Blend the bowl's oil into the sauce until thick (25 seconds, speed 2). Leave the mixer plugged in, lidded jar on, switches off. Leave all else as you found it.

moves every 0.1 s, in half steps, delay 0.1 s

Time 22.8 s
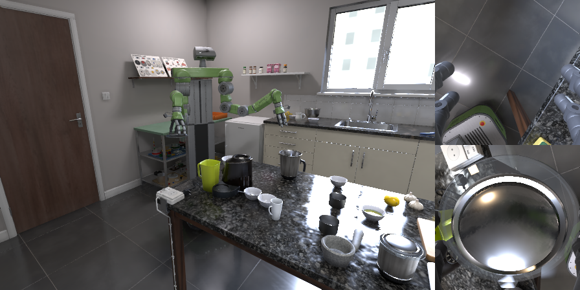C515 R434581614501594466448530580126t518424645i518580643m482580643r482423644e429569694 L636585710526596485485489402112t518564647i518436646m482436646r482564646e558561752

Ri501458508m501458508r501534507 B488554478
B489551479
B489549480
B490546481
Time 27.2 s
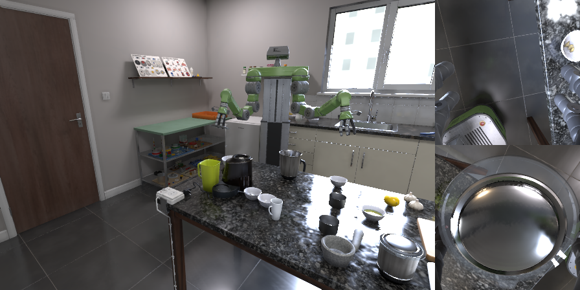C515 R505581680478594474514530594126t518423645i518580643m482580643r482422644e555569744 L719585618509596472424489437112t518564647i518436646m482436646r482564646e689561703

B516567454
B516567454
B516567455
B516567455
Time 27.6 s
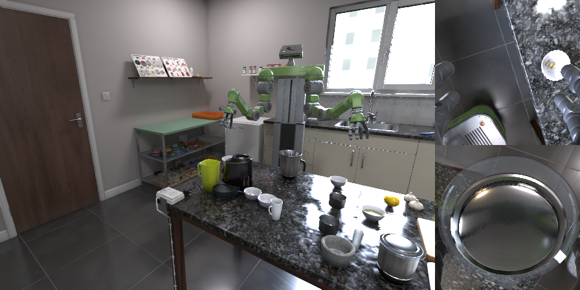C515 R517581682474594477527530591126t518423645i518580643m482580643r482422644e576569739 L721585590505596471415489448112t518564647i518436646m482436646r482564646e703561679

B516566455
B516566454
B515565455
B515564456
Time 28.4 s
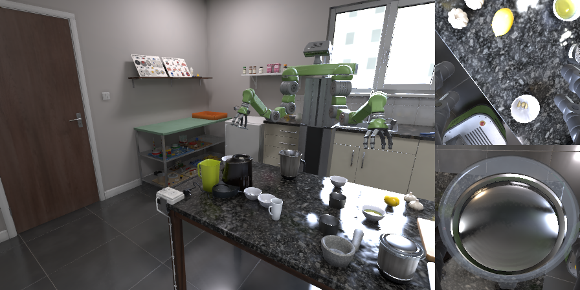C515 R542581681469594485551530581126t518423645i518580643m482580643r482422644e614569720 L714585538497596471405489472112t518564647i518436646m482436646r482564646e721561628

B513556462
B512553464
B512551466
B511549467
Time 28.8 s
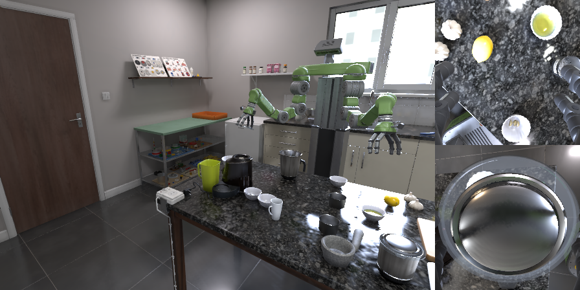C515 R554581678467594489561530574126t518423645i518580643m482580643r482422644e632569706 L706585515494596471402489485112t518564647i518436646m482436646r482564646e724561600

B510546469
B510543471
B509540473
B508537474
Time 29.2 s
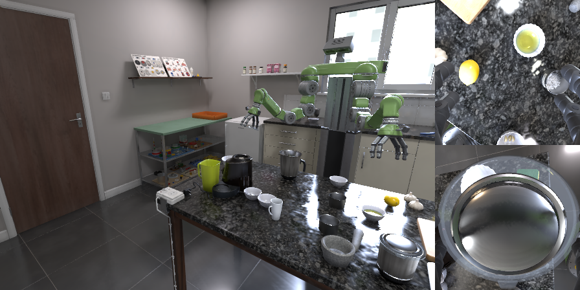C515 R561581676467594491566530569126t518423645i518580643m482580643r482422644e640569698 L699585500491596472401489493112t518564647i518436646m482436646r482564646e724561586

B507534477
B507531479
B506527481
Rt499535506i501459508m501458508r501530507 B505524484
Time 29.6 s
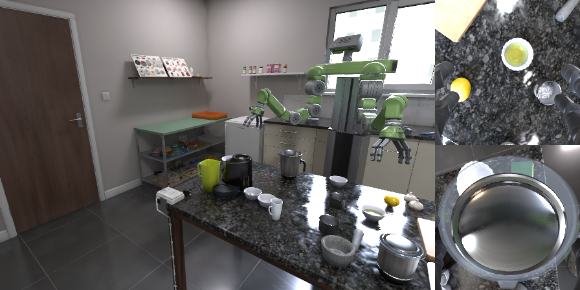C515 R567581673466594494571530563126t518423645i518580643m482580643r482422644e648569689 L691585488489596473401489500112t518564647i518436646m482436646r482564646e723561569

Ri501459508m501458508r501530507 B504521486
Ri501459509m501458509r501530508 B503517488
Ri501459509m501458509r501530508 B503513491
B502510494
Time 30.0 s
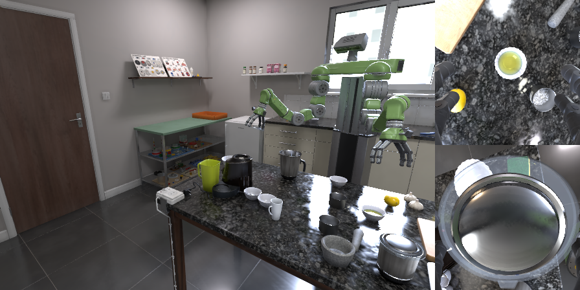C515 R570581672466594495574530561126t518423645i518580643m482580643r482422644e652569685 L688585482488596473401489504112t518564647i518436646m482436646r482564646e722561563

B501506496
hold
hold
hold
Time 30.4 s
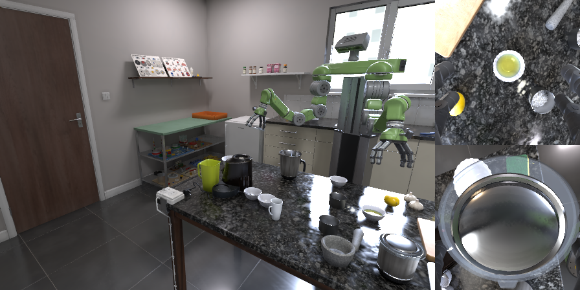C515 R570581671466594496574530560126t518423645i518580643m482580643r482422644e653569683 L687585481488596473401489505112t518564647i518436646m482436646r482564646e722561561

L495526503
L488558500504500499500
L482582499511498498500
L480592499515498494500
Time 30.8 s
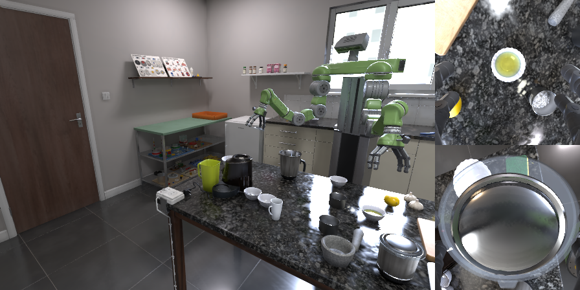C515 R570581672466594495574530560126t518423645i518580643m482580643r482422644e653569683 L685593481489596475401490504112t518564647i518436646m482436646r482564646e721564561

Ri501459509m501457509r501530508 L480598501520496491500
Ri501459509m501457509r501530508 L479592503524494490500
Ri501459509m501457509r501530508 L481576503526496490500
Ri501459508m501457508r501530507 L486556502522496492500
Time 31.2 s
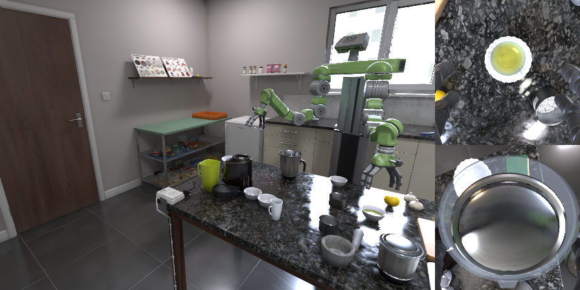C515 R570581672466594495574530560126t518423645i518580643m482580643r482422644e653569683 L680616482498600495400498500112t518564647i518436646m482436646r482564646e716565553

Ri501459508m501457508r501530507 L494530501511496494500
Ri501459509m501457509r501530508 L500508502
Ri501459509m501457509r501530508 L502496502500500502500
Ri501459509m501457509r501530508 L501496504
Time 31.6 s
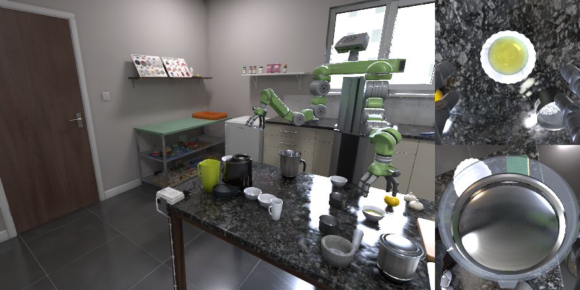C515 R570581671466594495574530560126t518423645i518580643m482580643r482422644e653569683 L678621481501600500400501498112t518564647i518436646m482436646r482564646e713563550

Ri501459508m501457508r501530507
Ri501459508m501457508r501530507 L502504502
L500528500
L500554498
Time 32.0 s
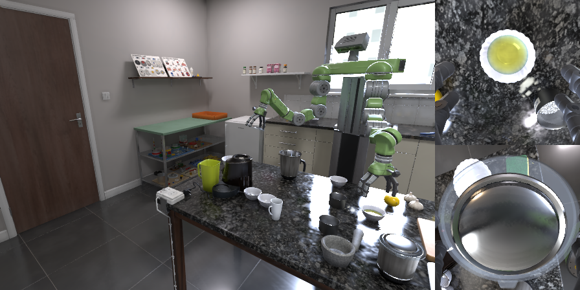C515 R570581672466594495574530560126t518423645i518580643m482580643r482422644e653569683 L678622482500600500400500498112t518564647i518436646m482436646r482564646e714563551

L502566498
L502566498
L502560502
L502548502
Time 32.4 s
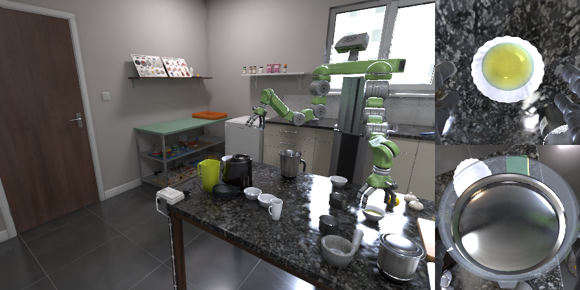C515 R570581672466594495574530560126t518423645i518580643m482580643r482422644e653569683 L678636481500600500400500498112t518564647i518436646m482436646r482564646e713567550

L502542502
L502538500498500500500
L502522502
hold
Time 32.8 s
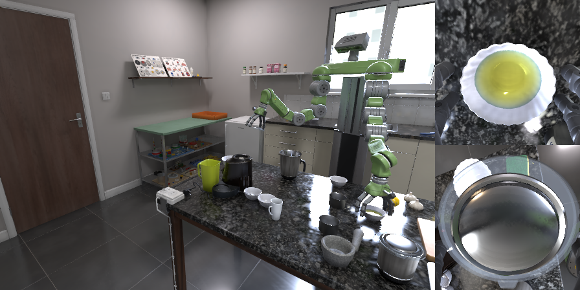C515 R570581672466594495574530560126t518423645i518580643m482580643r482422644e653569683 L679646481500600500400500498112t518564647i518436646m482436646r482564646e713569549

L502498502
Lt500495500i500503500m500503500r500497500
Lt500493500i500505500m500505500r500495500
Li500505500m500505500r500495500
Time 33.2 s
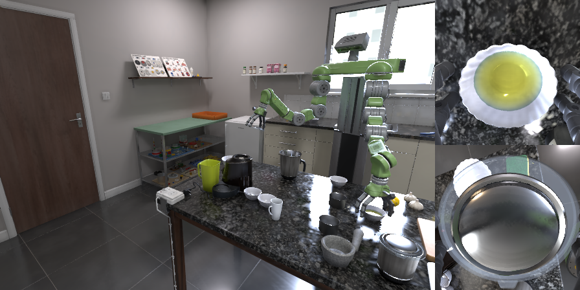C515 R570581672466594495574530560126t518423645i518580643m482580643r482422644e653569683 L679646481500600500400500498108t518562647i518437646m482437646r482563646e713569549

Li500505500m500505500r500495500
Li500506500m500506500r500494500
Li500506500m500506500r500494500
Ri501459509m501457509r501529508 Lt500498500i500506500m500506500r500494500
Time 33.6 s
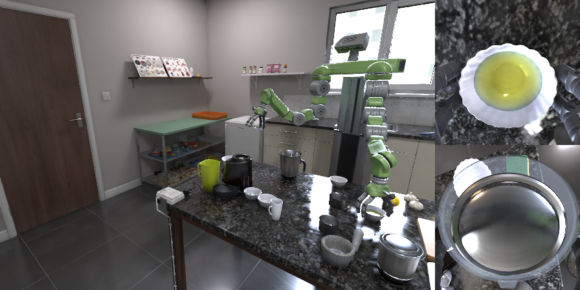C515 R570581672466594495574530560126t518423645i518580643m482580643r482422644e653569683 L679646481500600500400500498097t518557647i518444646m482444646r482556646e713569549

Ri501459509m501457509r501529508 Lt500497500i500506500m500506500r500494500
Ri501459509m501457509r501529508 Lt500497500i500506500m500506500r500494500
Ri501460508m501457508r501530507 Lt500496500i500506500m500506500r500494500
Ri501460508m501457508r501530507 Lt500496500i500506500m500506500r500494500
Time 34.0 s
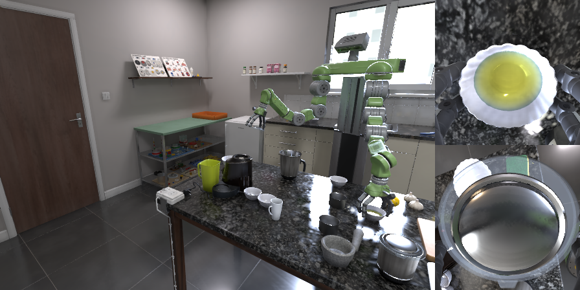C515 R570581672466594495574530560126t518423645i518580643m482580643r482422644e653569683 L679646481500600500400500498087t518554647i518451646m482451646r482549646e713569549

Ri501460508m501457508r501530507 Lt500496500i500505500m500505500r500494500
Ri501459509m501457509r501529507 Lt500496500i500506500m500506500r500499500
Ri501459509m501457509r501529508 Lt500495500i500500501m500501500
Ri501459509m501457509r501529508 Lt500498500i500503500m500503500r500496500
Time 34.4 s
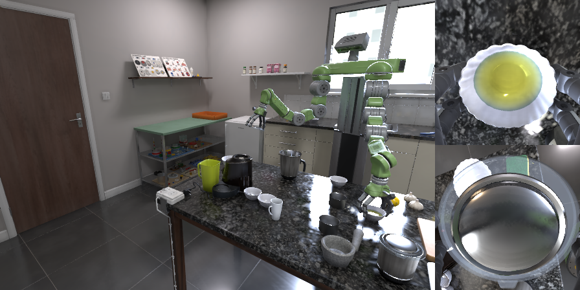C515 R570581672466594495574530560126t518423645i518580643m482580643r482422644e653569683 L679646481500600500400500498079t518550646i518455646m482455646r482547646e713569549

Ri501460508m501457508r501529507 Lt500494500i500510500m500510500r500488500
Ri501460508m501457508r501530507 Lt500489500i500518498m500518499r500482499
Ri501460508m501457508r501530507 Lt500487500i500520498m500520498r500481498
Ri501460509m501457509r501529508 Lr500481498
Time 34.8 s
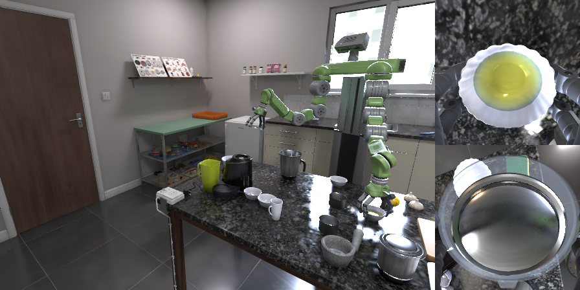C515 R570581672466594495574530560126t518423645i518580643m482580643r482422644e653569683 L679646481500600500400500498076t519548646i518456647m482456647r482544646e713569549

Ri501460509m501457509r501529508 Lt500489500
Ri501460509m501457509r501529508
Ri501460508m501457508r501530507
Rt499535507i501460509m501457509r501530507
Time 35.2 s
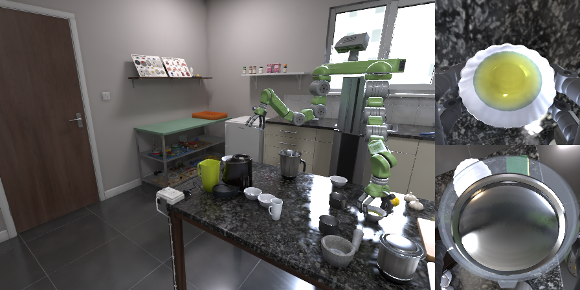C515 R570581672466594495574530560126t518423645i518580643m482580643r482422644e653569683 L679646481500600500400500498075t519548647i518456647m482456647r482544646e713569549

Ri501460509m501457509r501530507
Ri501460508m501457508r501529507
Ri501460508m501457508r501530507
Ri501460508m501457508r501530507
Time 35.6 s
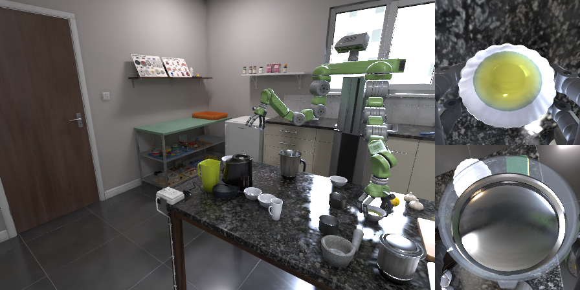C515 R570581672466594495574530560126t518423645i518580643m482580643r482422644e653569683 L679646481500600500400500498075t519548647i518456647m482456647r482544646e713569549

Ri501460508m501457508r501530507
Ri501460509m501457509r501530508
Ri501460509m501457509r501530508
Ri501460509m501457509r501530508
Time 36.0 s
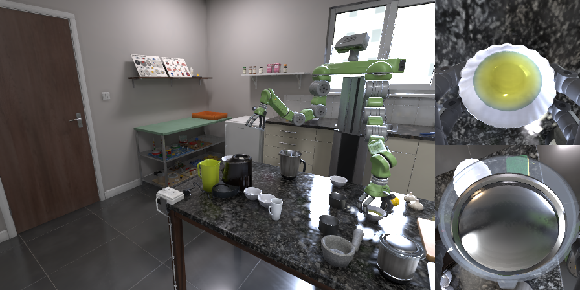C515 R570581672466594495574530560126t518423645i518579643m482580643r482422644e653569683 L679646481500600500400500498075t519548647i518456647m482456647r482544646e713569549

Ri501460508m501458508r501530507 L502478502
Ri501460508m501458508r501530507 L502446502
Ri501460508m501457508r501530507 L497418504
Ri501460509m501457509r501530508 L490398510
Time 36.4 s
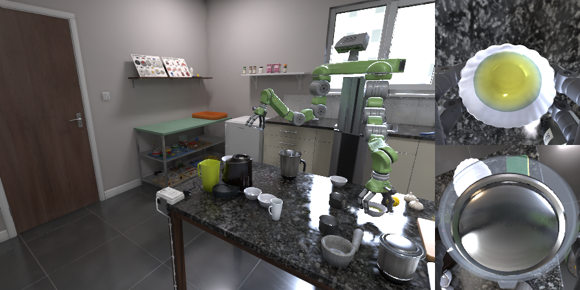C515 R570581671466594496574530560126t518423645i518579643m482580643r482422644e653569683 L679639481500600499400500498075t519548647i518456647m482456647r482544646e713569550

Ri501460509m501457509r501530508 L471400526500504500500
Ri501460509m501457509r501530508 L446416546502506500500
Ri501460508m501458508r501530507 L429434561502506498500
Ri501460508m501458508r501530507 L423444570502508498500
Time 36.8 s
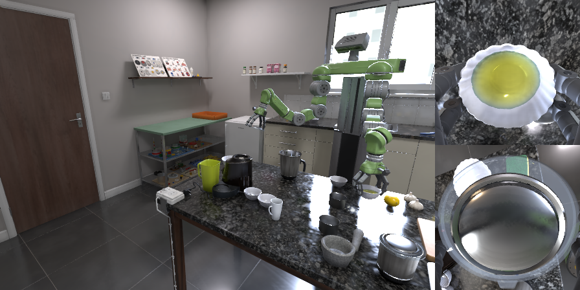C515 R570581672466594496574530560126t518423645i518579643m482580643r482422644e653569683 L668618490500600499400500501075t519548647i518456647m482456647r482544646e710564555

Ri501460509m501458509r501530508 L424450574502508500500
Ri501460509m501457509r501530508 L426452579500508500500
Ri501460509m501457509r501530508 L427456583500508500500
Ri501460508m501457508r501530507 L431460586502508500500
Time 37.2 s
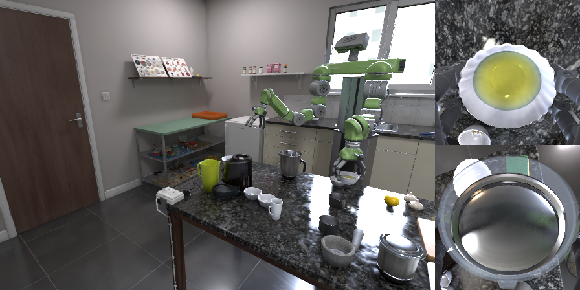C515 R570581672466594496574530560126t518423645i518579643m482580643r482422644e653569683 L653609504500600499400500507075t519548647i518456647m482456647r482544646e705562560

Ri501460508m501458508r501530507 L432462588502508500500
Ri501460509m501458509r501530508 L436468591502508500500
Ri501460509m501457509r501530508 L440472593502508500500
Ri501460509m501457509r501530508 L443474596500510500500
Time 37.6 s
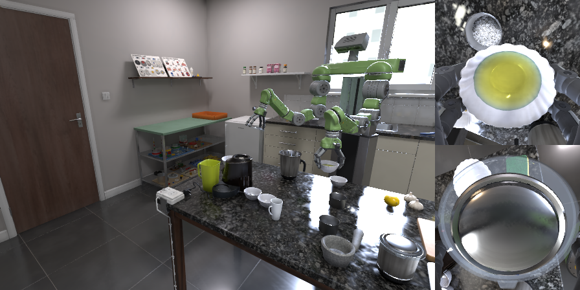C515 R570581672466594495574530560126t518423645i518579643m482580643r482422644e653569683 L638602524500600499401500513075t519548647i518456647m482456647r482544646e699559568

Ri501460508m501458508r501530507 L447476598500510500500
Ri501460508m501458508r501530507 L448478601502510500500
Ri501460509m501458509r501530508 L452480601502510500500
Ri501460509m501457509r501530508e498502500 L456484604502510500500e481484541
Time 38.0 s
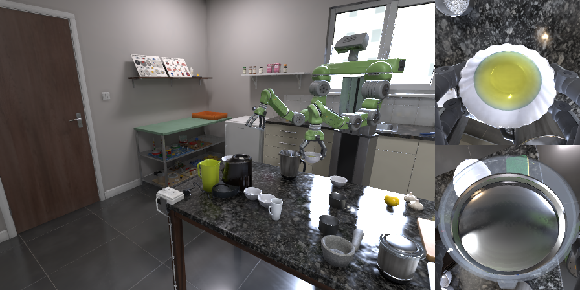C515 R570581672466594495574530560126t518423645i518579643m482580643r482422644e653569683 L626597546501600499402501520075t519548647i518456647m482456647r482544646e693557577

Ri501460509m501457509r501530508 L460488607502510500500e481488541
Ri501460508m501458508r501530507 L465492610502512500500e480496543
Ri501461508m501458508r501530507 L470496606500514502500e483500542
Ri501461509m501458509r501530508 L476500604500514502500e485502542
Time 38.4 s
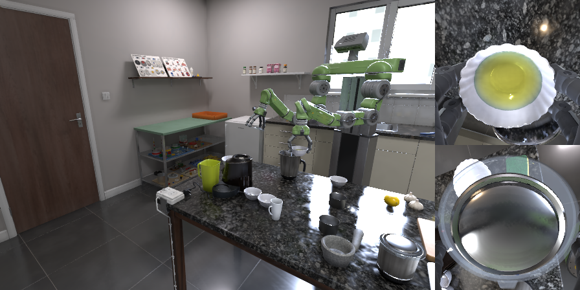C515 R570581672466594495574530560126t518423645i518579643m482580643r482422644e653569683 L617595570501600499404501529075t519548647i518456647m482456647r482544646e689555587

Ri501461509m501457509r501530508 L482502594502512500500e488502536
Ri501460509m501457509r501530508 L487504579502512500500e489502531
Ri501461509m501457509r501530508 L493504552502510500500
Ri501461508m501458508r501530507 L500500522
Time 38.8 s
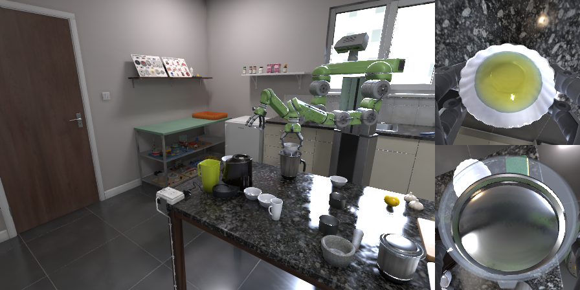C515 R570581672466594495574530560126t518423645i518579643m482580643r482422644e653569683 L613597589501600499407501538075t519548647i518456647m482456647r482544646e687555596

Ri501461508m501458508r501530507
Ri501461509m501457509r501530508
Ri501461509m501457509r501530508
Ri501461509m501457509r501530508
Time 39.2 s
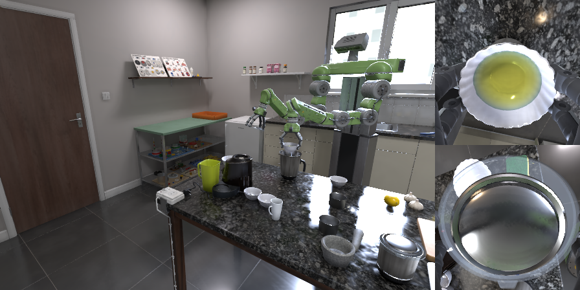C515 R570581672466594495574530560126t518423645i518580643m482580643r482422644e653569683 L613596590501600500408501539075t519548647i518456647m482456647r482544646e687555597

Ri501461508m501457508r501530507
Ri501461508m501457508r501530507 L505500497
Ri501461509m501457509r501530508
Ri501461509m501457509r501530508
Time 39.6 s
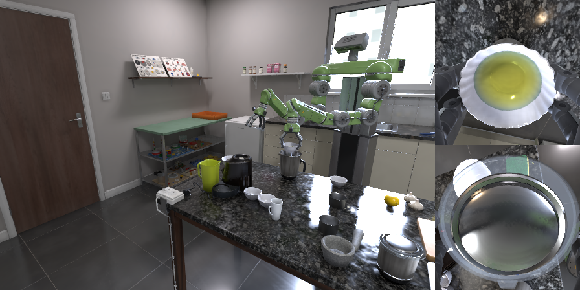C515 R570581672466594495574530560126t518423645i518580643m482580643r482422644e653569683 L613597590501600500408501539075t519548647i518456647m482456647r482544646e687555597

Ri501461509m501457509r501530508
Ri501461508m501457508r501530507
Ri501461508m501457508r501530507
Ri501461509m501457509r501530508
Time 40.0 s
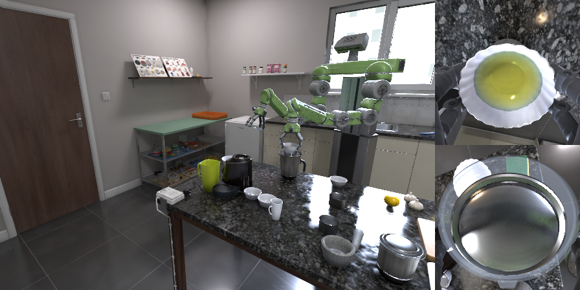C515 R570581672466594495574530560126t518423645i518580643m482580643r482422644e653569683 L613597590501600500408501539075t519548647i518456647m482456647r482544646e687556597

Ri501461509m501457509r501530508
Ri501461509m501457509r501530508
Ri501461508m501457508r501530507
Ri501461508m501457508r501530507
